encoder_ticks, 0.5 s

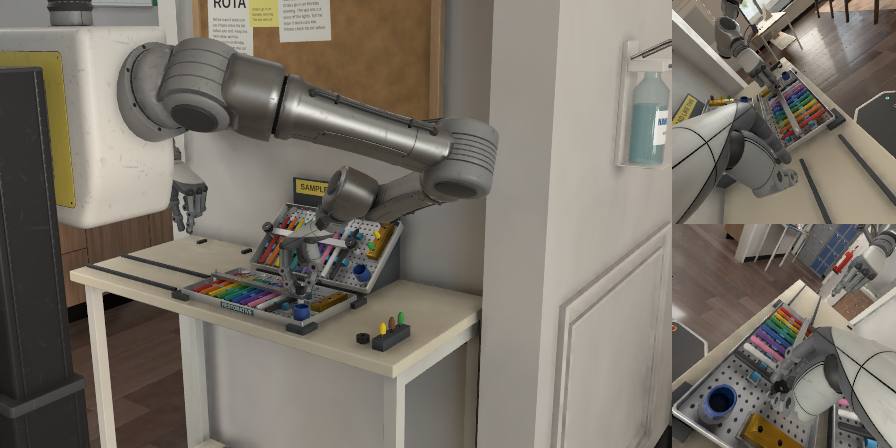R joints 53 56 -80 104 -83 39 130, 450 -100 48, 0 1 -100, -6 100 1, 12, tips 16 35 133, 28 62 135, 5 65 135, -11 47 60. L joints 64 79 -95 107 -52 36 102, 469 248 117, 0 0 -100, -2 100 0, 4, tips 16 -35 134, 17 -61 136, 7 -49 68, -11 -47 61. Torso joints 823. Camera -645 -1021 545, 77 59 -25, 60 -80 -1
2652,2687,1143,3228,1107,2496,3523,12,16,35,133,28,62,135,5,65,135,-11,47,60,2774,2943,970,3267,1454,2460,3205,4,16,-35,134,17,-61,136,7,-49,68,-11,-47,61,823

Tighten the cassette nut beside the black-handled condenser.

2654,2688,1142,3231,1101,2491,3537,15,16,34,133,28,64,135,5,66,135,-11,47,60,2774,2943,970,3266,1455,2460,3204,4,16,-35,134,17,-60,136,7,-49,68,-11,-47,61,823
